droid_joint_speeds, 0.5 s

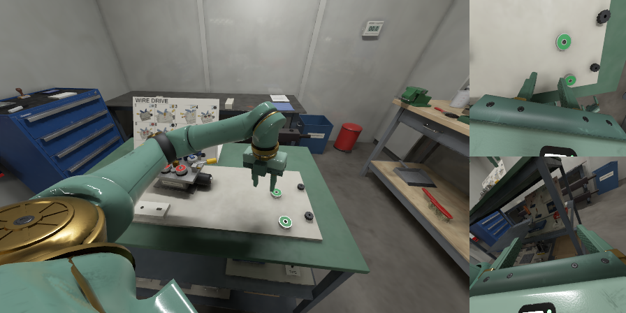R joints -16 31 -8 74 -53 74 -144, 305 -259 666, 60 79 -7, 76 -60 -26, 110. L joints 80 46 -60 112 -147 131 26, 480 207 968, 7 -7 -100, 22 -97 8, 42. Torso joints 275. Base. Head 40 36. Camera 159 56 1325, 62 52 -59, 64 -77 0

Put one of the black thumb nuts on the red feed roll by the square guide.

[-0.01, 0.00, 0.00, 0.01, 0.00, -0.01, 0.01, 0.00, 0.32, -0.80, -0.53, -0.82, 0.13, -0.28, 0.94, 0.61, -0.002, 0.000, 0.000, 0.000, 0.00, 0.00]
